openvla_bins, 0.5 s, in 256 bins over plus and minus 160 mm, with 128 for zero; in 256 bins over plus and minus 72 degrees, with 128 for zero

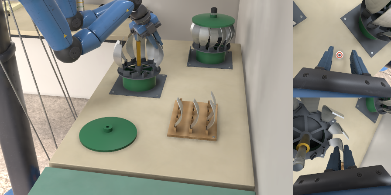R 44 -224 1503, 44 66 61, 80 -60 8, 13. L -5 -250 1738, 27 96 5, -85 27 -45, 46. Base. Camera 750, -1 -87 -50

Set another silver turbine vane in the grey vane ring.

126 137 85 128 135 133 36 128 128 128 128 128 128 124 128 128 128
